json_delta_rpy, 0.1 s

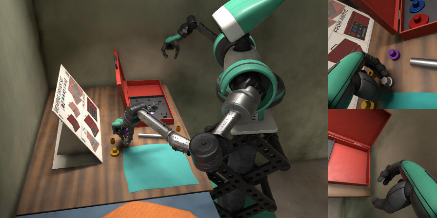R 361 -417 205, 0 -1 -100, 98 -18 0, 36, tips 15 21 125, 24 72 126, 6 72 125, -10 40 66, -21 40 59. L 513 151 35, 0 1 -100, -70 71 1, 21, tips 15 -28 124, 24 -64 126, 7 -64 125, -10 -41 66, -21 -39 60. Base. Camera 291 1181 810, 5 -86 -51, -100 -8 3

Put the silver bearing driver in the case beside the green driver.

{"left": {"position": {"x": 0.2, "y": -0.3, "z": -0.8}, "grip": 0.07, "thumb": {"thumb_x": 0.0, "thumb_y": -2.1, "thumb_z": 0.1}, "index": {"index_x": 0.1, "index_y": -1.5, "index_z": 0.1}, "middle": {"middle_x": 0.0, "middle_y": -2.7, "middle_z": 0.1}}}
